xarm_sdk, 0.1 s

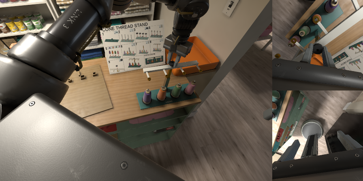R 362 -222 1269, 0 0 -100, 0 -100 0, 110. L 615 112 1099, -1 -1 -100, 21 98 -1, 27. Base. Head 29 54. Camera 114 35 1524, 51 29 -81, 49 -87 0
right.set_servo_cartesian([361.8, -221.9, 1269.1, -179.9, 0.0, 0.0])
right.set_gripper_position(850)
left.set_servo_cartesian([615.3, 112.3, 1099.1, -179.5, -0.4, 168.1])
left.set_gripper_position(210)
base.move(0.0, 0.0, 0.0)
head.move(29.3, 54.2)

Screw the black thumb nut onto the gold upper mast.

right.set_servo_cartesian([361.9, -221.9, 1269.1, -179.9, -0.1, 0.0])
left.set_servo_cartesian([615.3, 112.4, 1098.9, -179.2, 0.0, 137.6])
left.set_gripper_position(0)
base.move(0.1, 0.0, 0.0)
